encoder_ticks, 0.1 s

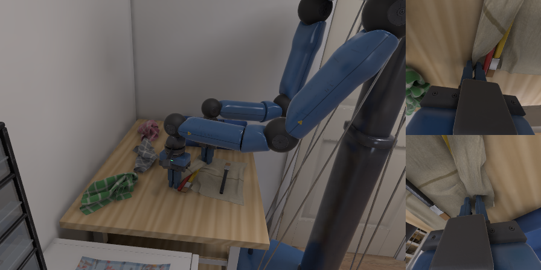R joints -18 0 97 0 -97 -40, 423 -105 14, 0 0 -100, 84 -54 0, 14. L joints -18 21 69 0 -91 -94, 540 64 14, 0 1 -100, -93 38 1, 10. Torso joints 780. Base. Camera 480 828 583, -3 -90 -44, -100 0 6
1844,2054,3153,2048,940,1598,14,1839,2293,2835,2044,1013,979,10,780,0,0,2048

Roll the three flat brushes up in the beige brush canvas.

1847,2059,3142,2048,945,1595,10,1839,2290,2837,2044,1014,980,7,780,0,0,2048
